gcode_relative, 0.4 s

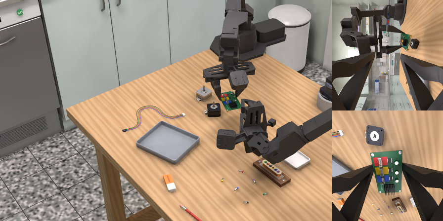R 335 -94 920, 0 -2 -100, -97 24 0, 49. L 376 48 979, -22 -98 -3, 4 2 -100, 47. Camera 1062 1082 1907, -32 -73 -60, -90 44 -5

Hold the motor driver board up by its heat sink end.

T1 G91 G1 X0.8 Y1.1 Z10.9 A-0.2 B0.1 C0.1 S39.0
T2 G91 G1 X1.5 Y-4.0 Z2.3 A-0.5 B0.7 C0.1 S47.0
